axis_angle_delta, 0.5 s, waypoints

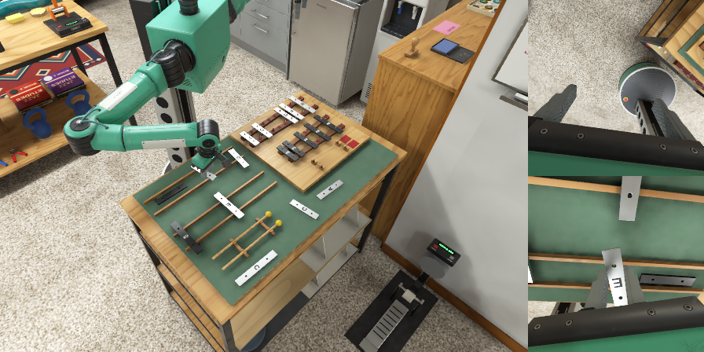R 308 -486 88, -18 4 -98, -20 -98 0, 23. L 402 397 311, 0 0 -100, 0 -100 0, 110. Base. Camera 788 -1220 1054, -22 62 -76, 94 33 0

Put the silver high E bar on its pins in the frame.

right position: 1.9 6.1 0.7; rotation: 0.01 -0.05 1.00 32.2; gripper: 1.5
left rotation: -0.35 -0.93 -0.06 0.1
base: 0.0 0.0 0.0
